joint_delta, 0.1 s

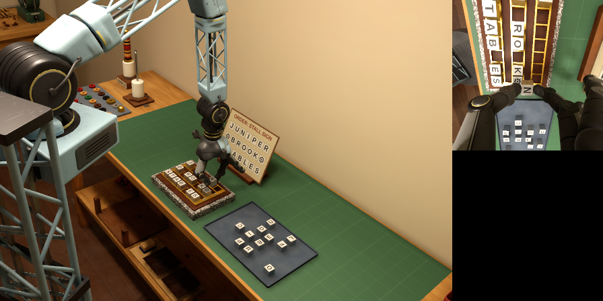R joints 18 63 -1 113 13 2 -7, 585 -174 106, 4 -1 -100, 91 -42 4, 21, tips 0 -24 175, 30 111 167, 0 20 178, -30 111 168. Torso joints 857. Camera -579 -743 1094, 76 34 -56, 44 -90 5

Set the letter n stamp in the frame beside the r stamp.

R434508489468527524534486t500502499i500501499m500496498r500506495
